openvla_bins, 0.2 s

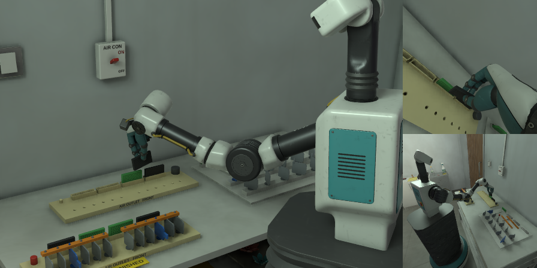R -186 64 1825, 9 88 47, -64 -31 70, 3, tips 15 36 124, 24 54 126, 6 55 125, -10 43 56, -22 42 51. Base. Camera 822, 2 -94 -35

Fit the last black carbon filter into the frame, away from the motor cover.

126 129 127 128 128 128 0 128 128 128 128 128 128 128 128 128 128 128 128 128 128 128 143 155 125
